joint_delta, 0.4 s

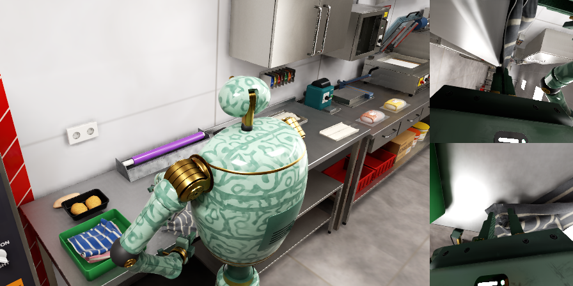R joints 40 -9 -70 67 69 -109 -106, 359 94 44, 0 1 -100, 46 -89 -1, 28. L joints 22 39 -102 85 38 51 55, 236 46 14, 44 -89 -9, 3 -8 100, 2. Torso joints 569. Base. Camera -669 768 1105, 64 -59 -48, -67 -75 3

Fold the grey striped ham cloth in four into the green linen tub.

R506504527544539421571500 L500500500500500500501498
